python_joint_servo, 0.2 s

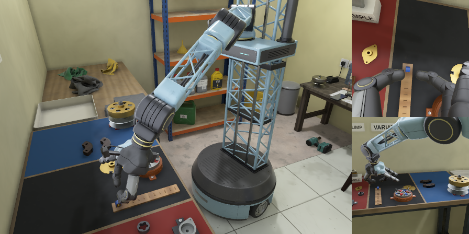R joints -39 84 -31 35 10 48 133, 985 426 65, 43 -17 -89, -18 -98 10, 24, tips 0 -25 158, 30 124 157, 0 23 160, -30 125 157. Torso joints 659. Camera 1139 996 616, -48 -74 -47, -83 55 -2
arm.servo_j([-0.683, 1.457, -0.549, 0.608, 0.172, 0.841, 2.318])
arm.gripper.move(0.024)
arm.move_thumb(0.000, -0.025, 0.158)
arm.move_index(0.030, 0.124, 0.157)
arm.move_middle(0.000, 0.023, 0.160)
arm.move_ring(-0.030, 0.125, 0.157)
torso.move(0.659)

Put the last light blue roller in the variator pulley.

arm.servo_j([-0.673, 1.516, -0.568, 0.531, 0.168, 0.864, 2.374])
arm.move_middle(0.000, 0.022, 0.161)
